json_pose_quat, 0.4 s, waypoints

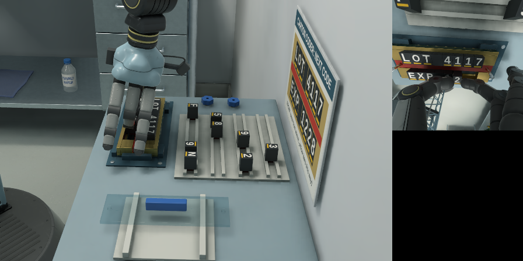R 619 168 49, -14 -11 -98, 63 -77 0, 12, tips 0 -19 158, 30 112 167, 0 16 160, -30 113 167. Base. Camera 1296 -446 572, -54 66 -52, 77 64 2
{"arm": {"position": [0.619, 0.168, 0.049], "rotation": [0.028, 0.938, 0.335, -0.083], "gripper": 0.012, "thumb": [0.000, -0.019, 0.158], "index": [0.030, 0.112, 0.167], "middle": [0.000, 0.016, 0.160], "ring": [-0.030, 0.113, 0.167]}, "base": [0.000, 0.000, 0.000]}

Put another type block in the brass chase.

{"arm": {"position": [0.618, 0.169, 0.047], "rotation": [0.028, 0.938, 0.335, -0.084], "gripper": 0.000, "thumb": [0.000, -0.017, 0.157], "middle": [0.000, 0.013, 0.158], "ring": [-0.030, 0.112, 0.167]}, "base": [-0.001, 0.000, 0.001]}
